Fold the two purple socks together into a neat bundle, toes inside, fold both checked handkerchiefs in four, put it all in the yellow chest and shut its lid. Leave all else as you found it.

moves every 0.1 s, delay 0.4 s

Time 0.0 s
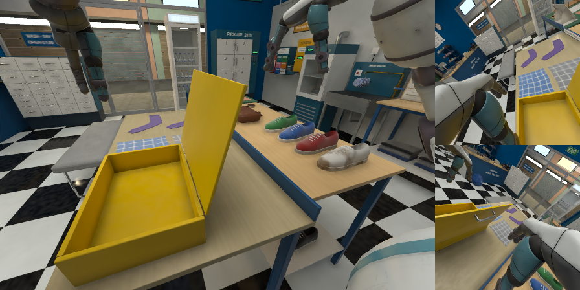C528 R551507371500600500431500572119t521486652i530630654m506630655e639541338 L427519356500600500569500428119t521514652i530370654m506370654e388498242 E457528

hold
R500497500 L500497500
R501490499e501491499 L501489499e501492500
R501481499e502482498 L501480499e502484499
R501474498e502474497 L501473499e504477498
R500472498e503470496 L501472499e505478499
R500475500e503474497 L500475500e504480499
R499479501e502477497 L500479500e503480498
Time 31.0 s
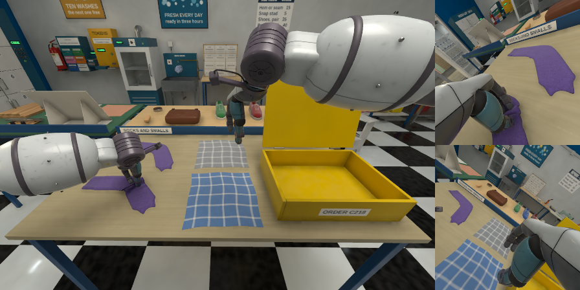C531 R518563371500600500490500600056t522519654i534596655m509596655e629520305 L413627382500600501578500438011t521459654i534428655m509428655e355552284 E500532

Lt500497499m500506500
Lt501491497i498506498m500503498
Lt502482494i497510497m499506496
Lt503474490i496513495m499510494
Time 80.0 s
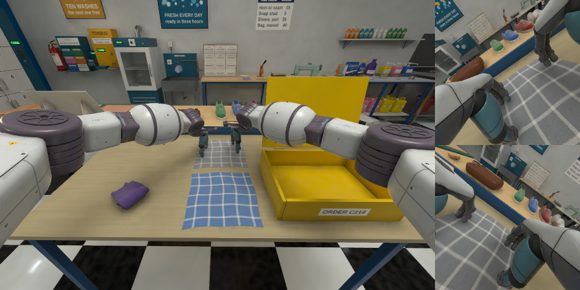C531 R529624445500600500494500600064t521516654i534600655m509600655e596554326 L479627444500600501496501400064t522484653i534400655m509400654e413546326 E500532

R500502501 Li500499500m500500501
hold
Rt500504500i500496500m500496500 Lt499496500i500504500m500503500
Rt500505500i500495500m500495500 Lt499495500i500505500m500505500
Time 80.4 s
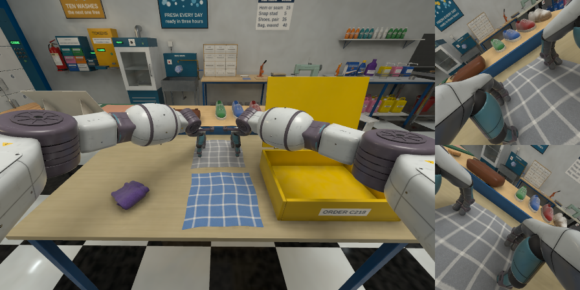C531 R529628445500600500494500600064t521516654i534600655m509600655e596556326 L477627444500600501496501400064t522484653i534400654m509400654e412546326 E500532

Rt500505500i500495500m500495500 Li500505500
Rt500504500i500495500m500495500 Lt500495500i500505500m500505500
Rt500504500i500495500m500495500 Li500505500m500504500
Rt500504500i500495500m500495500 Lt500496500i500505500m500504500
Rt500504500i500495500m500495500 Lt500495500i500504500m500504500
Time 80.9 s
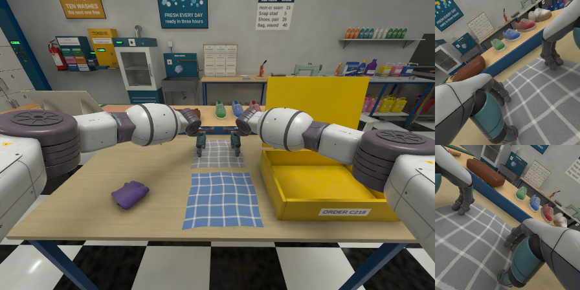C531 R529628445500600500494500600057t522519654i534596655m509596655e596556326 L476627444500600500496500400059t522483653i534403654m509403654e412546326 E500532

Rt500505500i500495500m500495500 Li500504500m500504500
Rt500505500i500495500m500495500 Lt500495500i500504500m500504500
Rt500505500i500495500m500495500 Lt500495500i500504500m500504500
Rt499505500i500495500m500495500 Lt500494500i500504500m500504500
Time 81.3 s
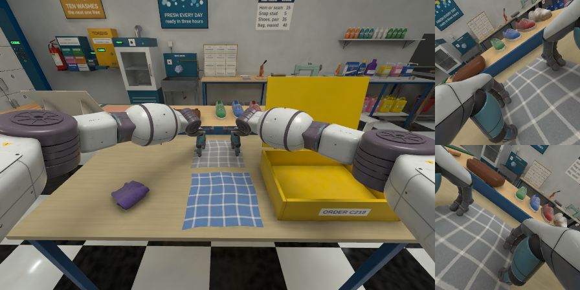C531 R529628445500600500494500600046t522524654i534590655m509590655e596556326 L476627444500600500497500400052t522481653i534408654m509408654e412546326 E500532

Rt499505500i500495500m500495500 Lt500494500i500504500m500504500
Rt500506500i500495500m500495500 Lt500494499i500504500m500504500
Rt500506500i500494500m500495500 Lt500493499i500504500m500504500
Rt500506500i500494500m500495500 Lt500494500i500504500m500504500
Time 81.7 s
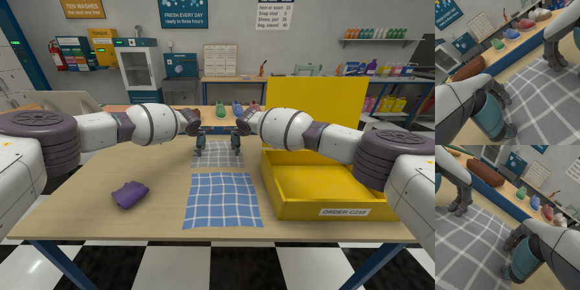C531 R529628445500600500494500600033t522530654i534583655m509583655e596556326 L476627444500600500497500400045t521479653i534413654m509413654e412546326 E500532

Rt500506500i500494500m500495500 Lt500496500i500504500m500504500
Rt500506500i500494500m500495500 Lt500496500i500504500m500504500
Rt500506500i500494500m500495500 Lt500495500i500504500m500504500
Rt500506500i500494500m500495500 Lt500495500i500504500m500504500
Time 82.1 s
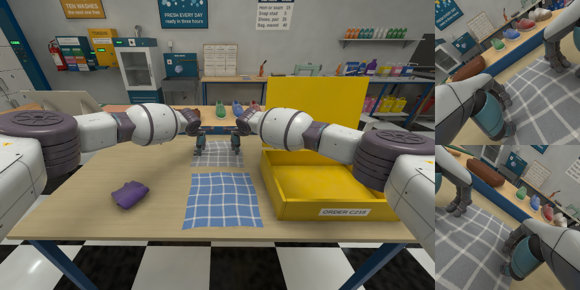C531 R529628445500600500494500600020t521537654i534577655m509577655e596556325 L476627444500600500497500400035t521473653i534417654m509418654e412546325 E500532

Rt500506500i500493500m500495500 Lt500494500i500505500m500504500
Rt500506500i500493500m500495500 Lt500493500i500505500m500504500
Rt500506500i500494499m500495500 Lt500493500i500505500m500504500
Rt500507500m500495500 L499505501t500492499i500505500m500504500
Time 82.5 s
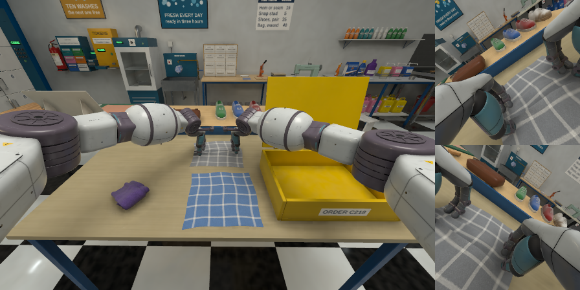C531 R529628445500600500494500600006t522544654i534569655m509570655e596556326 L476627444500600500497500400028t521471653i534422654m509423654e412546326 E500532

Rt500506498i499496499m500498499 Lt500491499i500505500m500505500
Rt501516494i497492497m500494496 Li500505500m500505500
Rt502524490i496488495m499489494 Lt500493500i500505500m500505500
Rt503526490i496487495m499489494 L500505500t500494500i500506500m500505500
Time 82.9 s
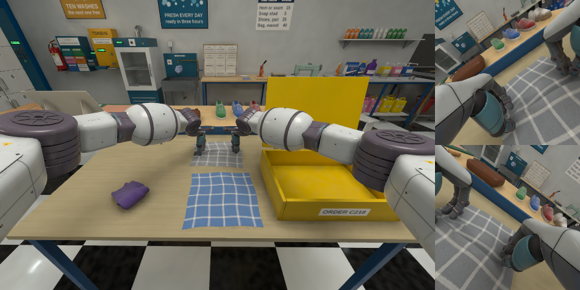C531 R529628445500600500494500600000t521550654i534562655m509564655e596556326 L477627444500600499497499400019t521467654i534428655m509428654e412546326 E500532

Rt503525490 Lt500494500i500506499m500505500
Lt500493500i500505499m500504500
Lt500492500m500503500
Lt500491499
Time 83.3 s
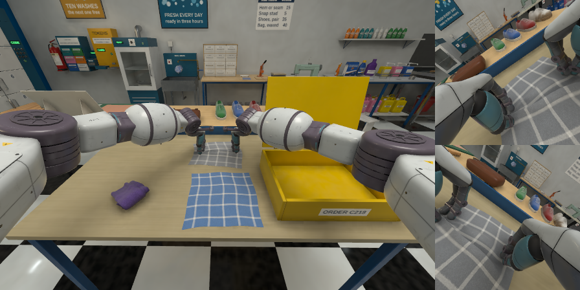C531 R529628445500600500494500600000t521553653i534561655m509563654e596556325 L476627444500600500497500400006t521460654i534433655m509434654e412546325 E500532

Lt500493498i499501500
Lt501485496i498505499m499506497
Lt502477492i497509496m498510494
Rt500498500i500503500m499502500 Lt503470489i496512495m498513493
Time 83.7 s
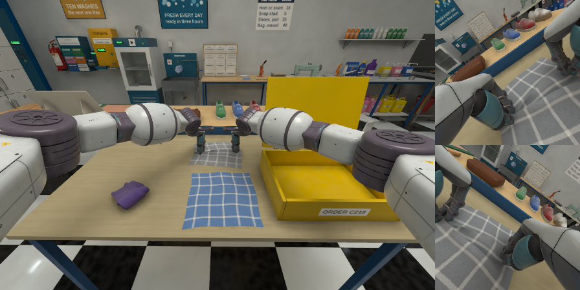C531 R529628445500600500494500600000t521553653i534561655m510563654e596556326 L476626444500600500497500400000t521457655i534438655m509437655e412546326 E500532

Ri500504500
Rt503522491i497489495m498491495
Rt503526490i496486495m498488495
Ri496486495
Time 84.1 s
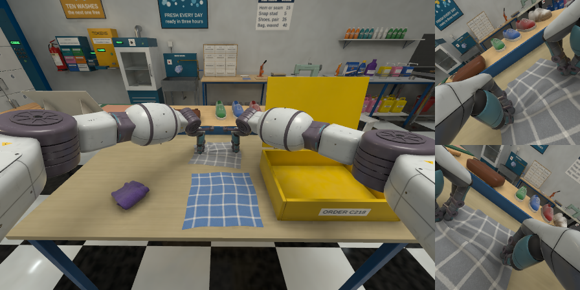C531 R529628445500600500494500600000t521553653i534561655m510563654e596556326 L476627444500600500497500400000t521455654i533440654m509438655e412546326 E500532

hold
Rt500496500i500503500m501503501
hold
hold
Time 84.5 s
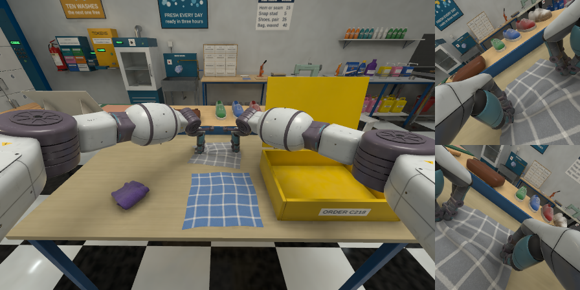C531 R529628445500600500494500600000t521555653i534562655m508563654e596556326 L476626444500600500497500400000t521454654i532440654m510438655e412546326 E500532

Rt500501499i499500500m500500499
Rt500503499m500499499
Ri500498499
Rt500509498i499493498m500496499
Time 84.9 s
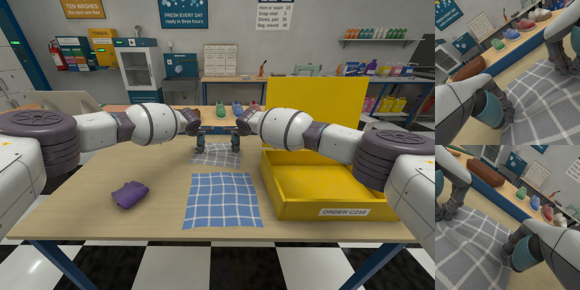C531 R529628445500600500494500600000t521551653i534564655m508564655e596556326 L476626444500600500497500400000t521454654i532440654m510438655e412546326 E500532

Rt502518495i497488497m500491497
Rt503525491i496485495m499488494
Rt500502499i499500499m500500499
Rt500497500i500503500m500502500
Rt500497500
Rt500500499i500501500
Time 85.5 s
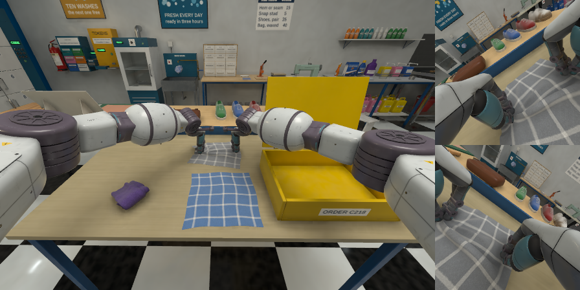C531 R529628445500600500494500600000t521554653i534562655m509563655e596556326 L476626444500600500497500400000t521454654i532440654m510438655e412546326 E500532

Rt501508498i499493499m500496499
Rt502517495i497488497m499491497
Rt503524491i496485495m499488494
Rt500498500i499502500m500501500
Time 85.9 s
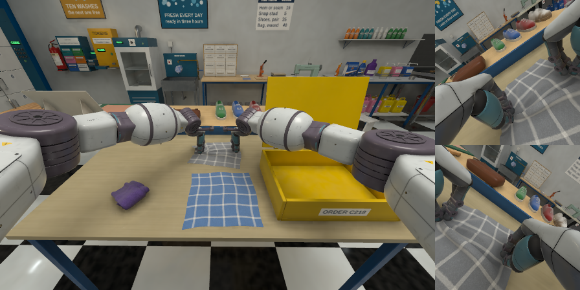C531 R529628445500600500494500600000t521552653i535565655m508565655e596556326 L476626444500600500497500400000t521454654i532440654m510438655e412546326 E500532

R500502501t500496500i500503500m501503500
Rt499497500i500504500
Rt500501499i501503500m500501500
Rt501503499i501503500m500499500
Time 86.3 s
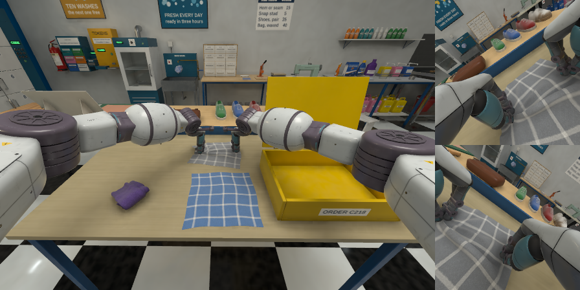C531 R529628445500600500494500600000t521554653i535562655m508563654e596556326 L476626444500600500497500400000t521454654i532440654m510438655e412546326 E500532

Rt501510498i500497499m499495499
Rt502518494i498493497m499491496
Rt504526490i497489495m499488494
hold
Rt505525490i496491496
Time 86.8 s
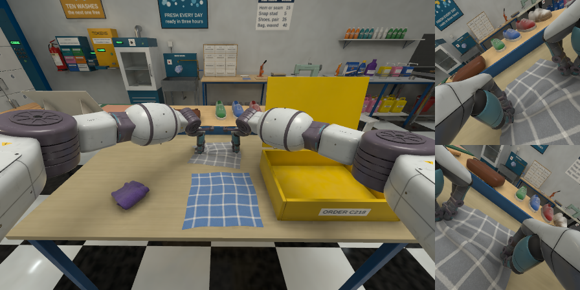C531 R529628445500600500494500600000t520550653i534561654m509565655e596556326 L476626444500600500497500400000t521454654i532440654m510438655e412546326 E500532

R500497501t502500500i500504501m501501500e500494501 L500502500
R500489501t502498500i501508502m500502501 L500493500
R500477502501500500500t502498500 L500482501501500500500
R500468502503500500500t501500499i502506501 L499468503503500500500
R500458504504500500500t501502499i501505500m500500499e505481499 L499458505504500500500
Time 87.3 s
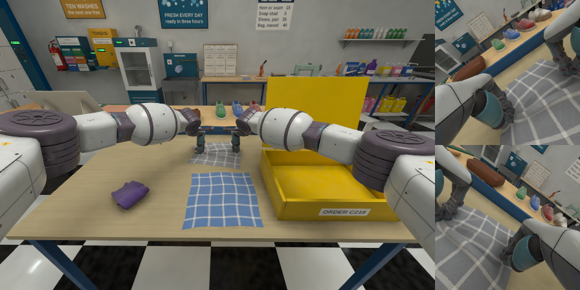C531 R529628445500600500494500600000t519553653i534557653m508563654e596556326 L476626444500600500497500400000t521454654i532440654m510438655e412546326 E500532

R500453508505500500500i501504500m500499499e501478501 L500452509505500500500
R499453513505500500500t501503499e497479501 L501453513505500500500
R499459517504500500500e492483502 L501458517505500500500
R500467518504500500500i500499500e490487504 L501467518504500500500
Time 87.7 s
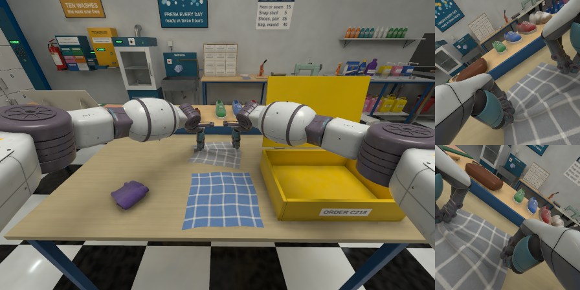C531 R529619445500600502494498600000t519550653i534560654m508565655e598552325 L476620444500600502496502400000t521454654i532440654m510438655e411542324 E500532

R500477517505500500500t500502500e492492503 L500477517504500500500
R500486512504500500500m500498499 L499487513504500500500
R499493506 L500493507
R500499501501500500500 L500499501
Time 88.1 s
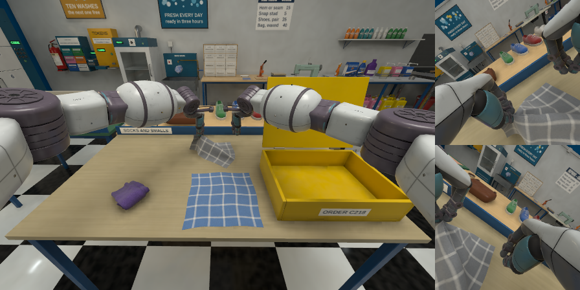C531 R528601451500600509494491599000t520552652i535564654m508565655e597544326 L476601450500600509496509400000t521454654i532440654m510438655e411535325 E500532

Rt500503499
hold
Ri499498499
hold
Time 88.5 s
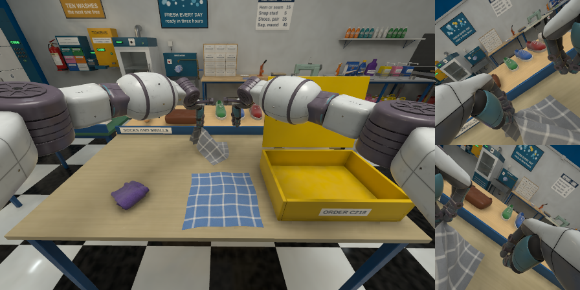C531 R528594456500599513494487599000t520552652i535564655m508565654e594541326 L476594455500599513496513401000t521454654i532440654m510438655e414533325 E500532

hold
R500500499
hold
hold
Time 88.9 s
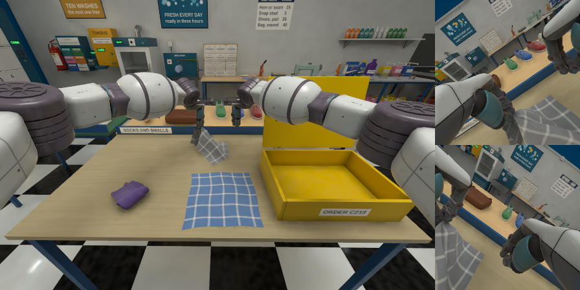C531 R528594456500599514494486599000t520552652i535564654m508565654e594541326 L476594455500599514496514401000t521454654i532440654m510438655e414533325 E500532

hold
hold
R493507495498500500500t499500500i500501500m501500500 L493506494498501500500
R485514489496499500500t500490501i501509501m501510500 L486512489496503500500
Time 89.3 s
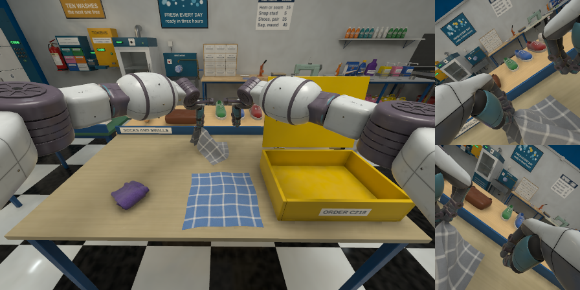C531 R528594456500599514494486599000t520552652i534563654m508565654e594541326 L476594455500599514496514401000t521454654i532440654m510438655e414533325 E500532

R476523483495499500500t500480501i501519501m501519501 L480517486495503500500
R472526480495499500500t500477500i502525501m500521500 L479519486495503500500
R472529477495499499500i499515500e494508502 L481521484495503500500
R475527479495499499500e492506502 L482522485495503500500
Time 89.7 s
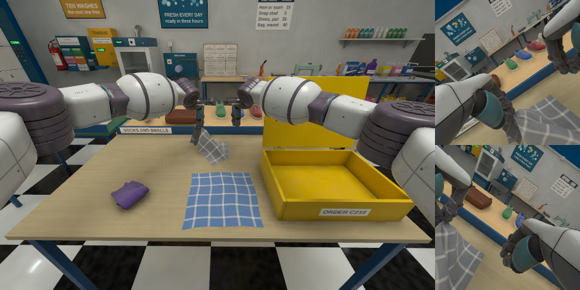C531 R528594455499599513494487599000t520552652i534564654m508565655e594541326 L475594454500599513496513401000t521454654i532440654m510438655e412533325 E500532

R479522483495498500500t501498500e492506502 L486520486495503500500
R484516488495498500500 L489516490496503500500
R491510493 L493511493497502500500
L497504498498501500500
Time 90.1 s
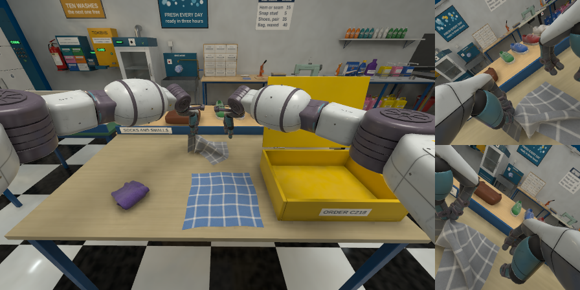C531 R517605446500600506492494599037t520530653i536588655m509587655e592545327 L468602448500600506492506401000t521454654i532440654m510438655e404536322 E500532

hold
hold
hold
hold
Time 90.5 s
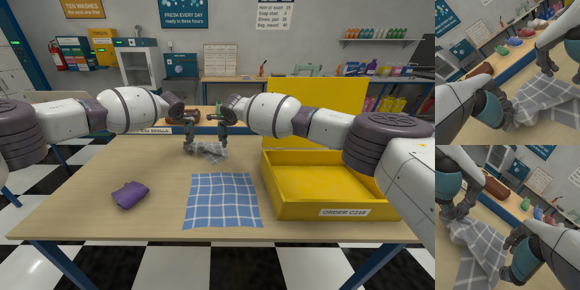C531 R510613441500600500490500599040t521527653i534588655m509588654e589548328 L463610443500600500488501401000t521454654i532440654m510438655e400539320 E500532

R499510500t501503501i500497500m500497500
R499519500t501504500m500498500
R498527500t500501500m500499500
R499527500t500501500m500499500
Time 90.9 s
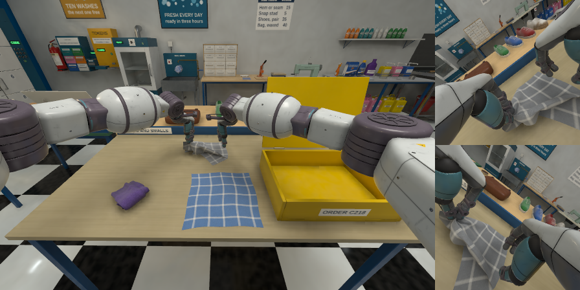C531 R510612441500600500490500599040t521528653i534588655m509588654e589548328 L463609443500600500487500401000t521454654i532440654m510438655e400539320 E500532

R499526500e497511500
R499522500e498508500
R499515500
R500512499
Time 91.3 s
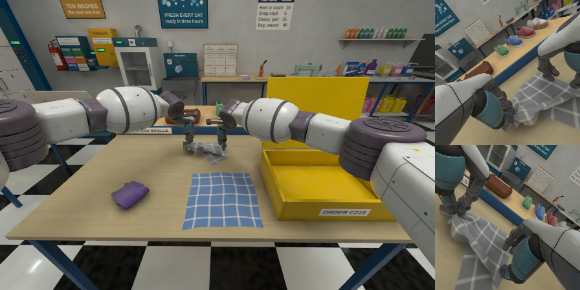C531 R510619441500600500490500599035t521530653i534585655m509586654e588551328 L463609443500600500487500401000t521454654i532440654m510438655e400539320 E500532

R500506500
Rt500504500i500495500m500497500
Rt500505500i500494500m500495500
Ri500494500m500495500
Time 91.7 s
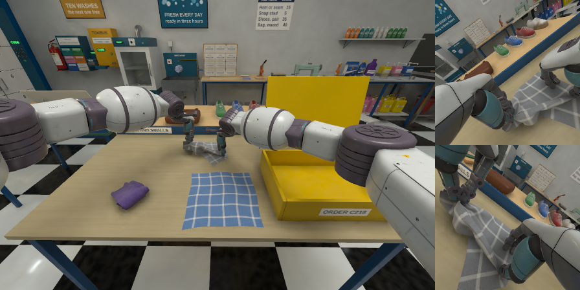C531 R509628440500600500490500599034t521531653i534585655m509585654e587555328 L463609443500600500487500401000t521454654i532440654m510438655e400539320 E500532

Rt500506500i500494500m500495500
Ri500494500m500495500
Rt501507500i500493500m500495500
Rt501507500i500493500m500495500
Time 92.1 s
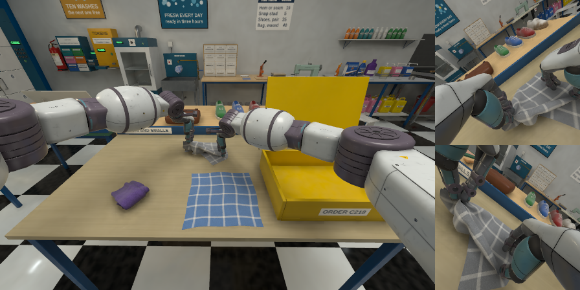C531 R509628441500600500490500599030t521532653i534581655m509583654e586555329 L463609443500600500487500401000t521454654i532440654m510438655e400539320 E500532

Rt501508499i499493499m500495500
Rt501509499i499493499m500495500
Rt501508499i500494500m500495500
R501506501t500507500i500495500m500495500
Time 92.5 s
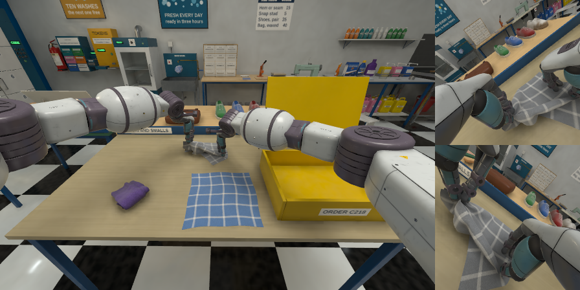C531 R509628441500600500490500599020t521535654i534573655m509576655e586555329 L463609443500600500487500401000t521454654i532440654m510438655e400539321 E500532

Rt500507500i500495500m500495500
Rt500507499m500495500
Rt500509499m500495500
Rt501508499m500495500
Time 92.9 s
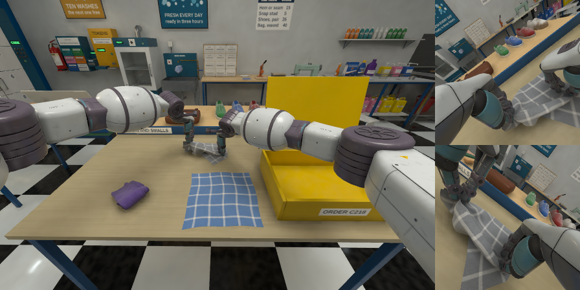C531 R509628441500600500490500599006t521541654i534565655m509570655e586555329 L463609443500600500487500401000t521454654i532440654m510438655e400539320 E500532

Rt501508498i499498499m500498499
Rt502517494i498494497m499493496
Rt503526490i497490496m498489494
Rt504529489i497490496m498488494
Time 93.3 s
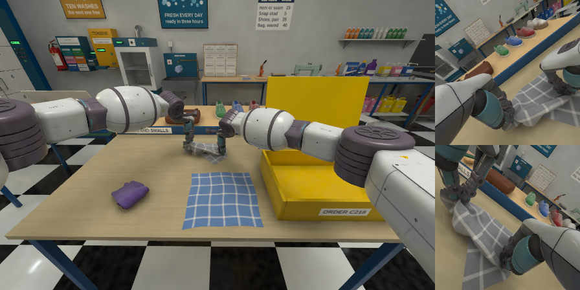C531 R509628441500600500490500599000t521545654i534561654m509564655e587555329 L463609443500600500487500401000t521454654i532440654m510438655e400539320 E500532

Ri497491496
hold
hold
hold
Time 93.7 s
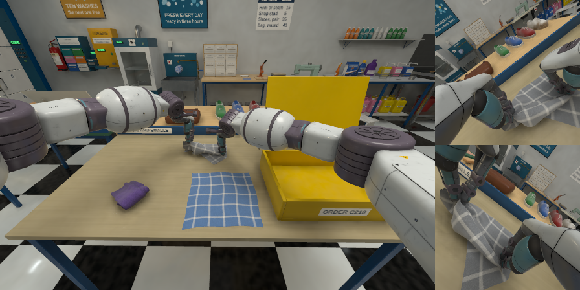C531 R509628441500600500490500599000t520547654i533558653m509562654e587555329 L463609443500600500487500401000t521454654i532440654m510438655e400539320 E500532

R502498500 L500497501
R502488500 L500493502
R504475502t504524490 L501488505
R506465504e504481500 L504485506
R511458509501501500500e504478500 L507481508502499500500e512489503
R515457512502501501500e506480499 L511480510503498500500
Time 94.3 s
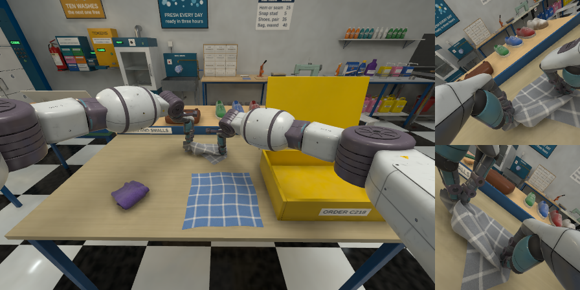C531 R510627441500600500490500599000t520553652i532557653m507558653e587554328 L463608443500600500487500401000t521454654i532440654m510438655e400538320 E500532

R519459515504501501500t502502500i501503501m502504501e508482498 L516480513504497500500
R522464516505501500500i501505501 L520486514505497500500
R524468519505501500500 L521487515506497500500
R525477519505501500500t501499500i500505501m501503501 L519493513505497500500
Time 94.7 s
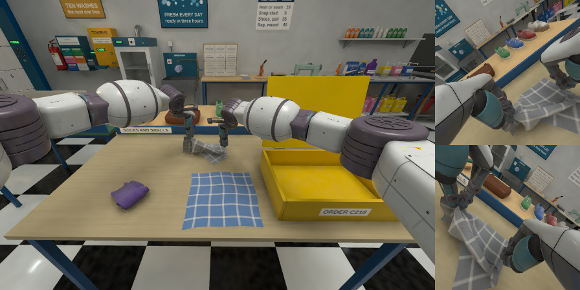C531 R513612443500600501491499600000t520552653i533557653m507559653e589547328 L465602446500600501488501401000t521454654i532440654m510438655e404535322 E500532

R523484517506502500500t500498500i501505501m500504501 L515494511506497500500
R519489513506502500500i501505501 L512495508506497500500
R511494507i502505501 L507497504
Rt501501499i502505500m499501500
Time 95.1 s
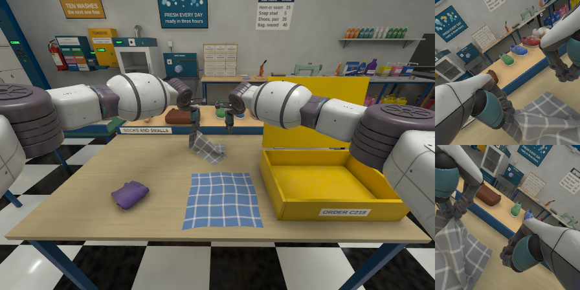C531 R520599450500600507492493599000t521552653i533560654m509561654e592543327 L471596451501600507492507401000t521454654i532440654m510438655e409533324 E500532

hold
Rt501502499i500502499m500499499
Rt501506499i499499500m500497499
Rt501514495i498494498m500493497
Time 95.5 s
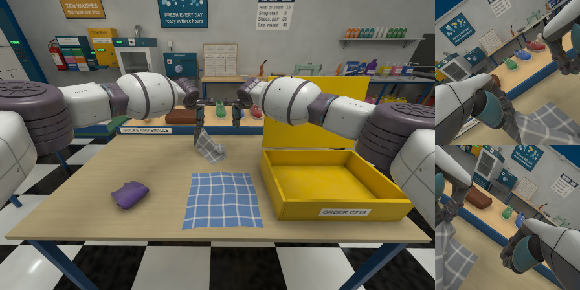C531 R528594456499599514494486599000t519550653i533560654m509565655e594542326 L476594455500599513496513401000t521454654i532440654m510438655e414532325 E500532

R501500500t501514495i498493498m499493497
Rt500506498i499497499m500496499
Rt500499500i500501500m500499500
hold
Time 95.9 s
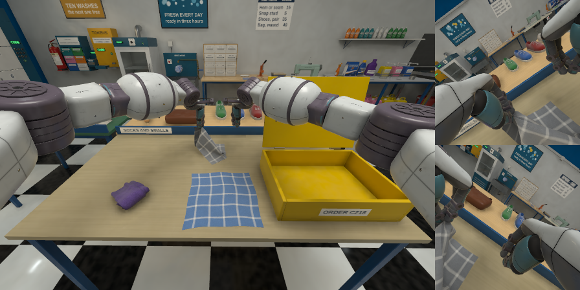C531 R528594456500599514494486599000t520551652i534564654m508565654e594542326 L477594455500599514496514401000t521454654i532440654m510438655e414532325 E500532

R495504497499500500500t500498500i501503500m500502500 L495503497499500500500
R488511492497499500500t500487501i502511501m500513501e496499501 L487509492497501500500
R479519486496499500500t500477501i502522501m500523501 L480515488496502500500
R472524481495499500500t500474501i500521501m500525500 L477518486495503500500
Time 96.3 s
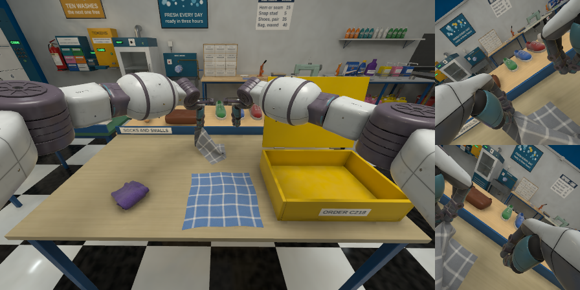C531 R528594456500599514494486599000t520552652i534563654m508564655e594542326 L477594455500599514496514401000t521454654i532440654m510438655e414532325 E500532

R468528478495499500500t500482500i499517500 L477519485495503500500
R469528478495499500500i498510499 L479521484495503500500
R472525481495498500500 L482522485495503500500
R478520485495498500500t501500500i499502500m501500500e489504504 L484520487495503500500
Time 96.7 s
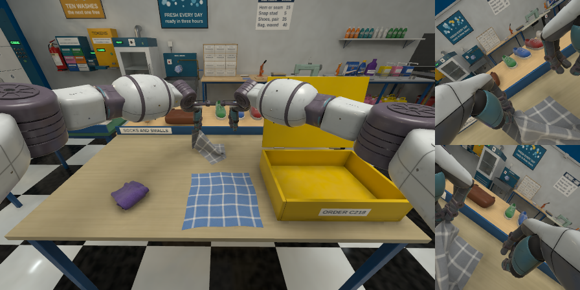C531 R524598452499599511493489599017t520540653i536576655m508577655e593542327 L472597452500599510494510401000t521454654i532440654m510438655e409533324 E500532

R486513491496499500500e491501503 L489514492496503500500
R494506496 L495507496
R499499499499500500500
L501500499499500500500
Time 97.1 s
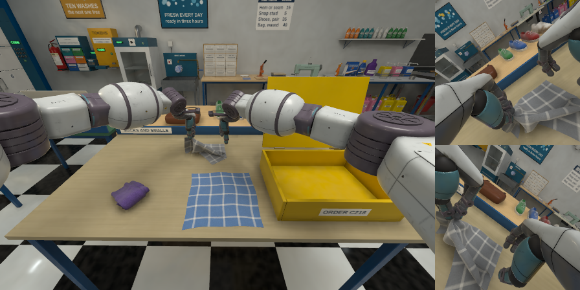C531 R511609443499600504491496600051t520522653i534593654m508593655e589547328 L464606445500600504490504401000t521454654i532440654m510438655e401537320 E500532

R500500500
hold
hold
hold
